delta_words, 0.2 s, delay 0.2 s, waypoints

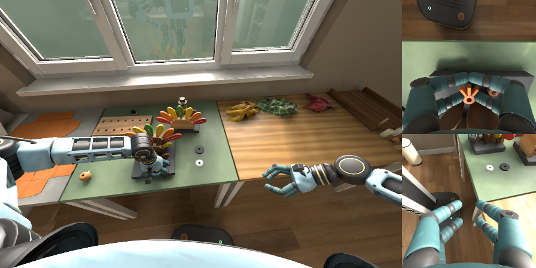R 254 499 173, -72 69 9, 11 -2 99, 23, tips 19 -20 131, 19 20 131, -19 20 131, -19 -20 131. L -201 599 250, 0 100 -1, -99 0 -11, 0, tips 19 6 109, 19 -7 108, -19 -15 109, -19 16 109. Base. Camera 634, 0 78 63, 100 0 0

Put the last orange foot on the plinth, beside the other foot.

R left 1 tipaway 0 open 1t500500500i500502500m500500500r500500500 L left 1 down 15 tipaway 0 open 1t500500499i500501500m500502499r500498499 B500500500
